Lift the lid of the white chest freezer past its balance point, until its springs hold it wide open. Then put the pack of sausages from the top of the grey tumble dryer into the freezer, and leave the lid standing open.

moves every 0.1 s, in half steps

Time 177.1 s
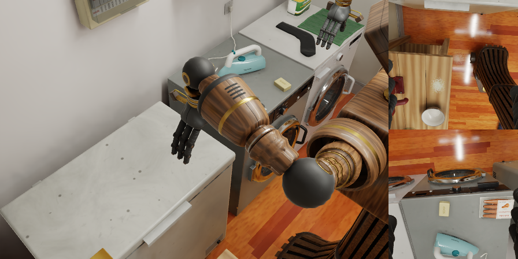C548 R639726581500600500429500429126t500425645i523574647m500574647r477574647e707637538 L499698420500600500571500571126t500576645i523426647m500426647r477426647e552656354

hold
Rt500498499i500503499m500503499r500503499
Rt500490494i500510495m500510495r500510495
Rt500481487i500520489m500520489r500520489
Rt500476482i500524484m500524484r500524484
Rt500480484i500520486m500520486r500520486
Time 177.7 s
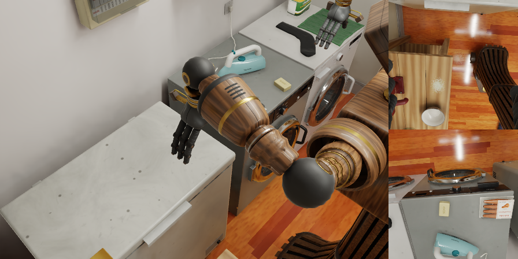C548 R639726581500600500429500429126t500407633i523595635m500595635r477595635e707637538 L499698420500600500571500571126t500576645i523426647m500426647r477426647e552656354

hold
hold
hold
hold
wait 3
R492506503498500504500t500509508i500490506m500490506r500490506 L495510508503498501500t500491500i500509500m500509500r500509500
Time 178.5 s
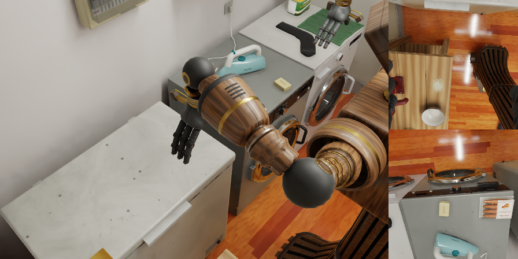C548 R639726581500600500429500429126t500398625i523602629m500602629r477602629e707637538 L499698420500600500571500571126t500576645i523426647m500426647r477426647e552656354

R482516505495502508500t500512510i500486508m500486508r500486508 L489522517506496501500t500488500i500512500m500512500r500512500
R463532510491504515500t500512511 L480544532508494502500t500489500i500511500m500511500r500511500
R448544515489506524500t500512510i500490507m500490507r500490507 L472562545513492501500t500491499i500511499m500511499r500511499
R437554517485506529500t500507506i500495504m500495504r500495504 L467576555516490502500t500493500i500511500m500511500r500511500
R433562518485508531500t500508505i500496503m500496503r500496503 L466584558517488501500t500494500i500511500m500511500r500511500
